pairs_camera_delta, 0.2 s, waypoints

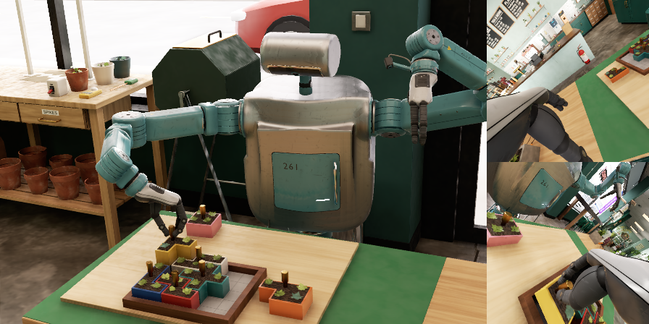R -181 174 1639, 15 95 28, 99 -14 -8, 7, tips 15 34 124, 24 55 125, 6 56 125. L 417 -75 1563, 5 93 35, 20 -36 91, 96, tips 15 12 123, 21 -106 124, 4 -106 125. Base. Camera 861, -6 -93 -36

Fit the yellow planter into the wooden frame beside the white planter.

R: position x=+2 y=+6 z=-1 rotation rx=-0.1 ry=+0.0 rz=+0.0 grip=-7 thumb thumb_x=+3 thumb_y=+17 thumb_z=-6 index index_x=-3 index_y=-13 index_z=-5 middle middle_x=+0 middle_y=-5 middle_z=-3 | L: position x=+0 y=+0 z=+0 rotation rx=+0.4 ry=+0.5 rz=-0.1 | base forward=+0 left=+0 turn_left=+0.0
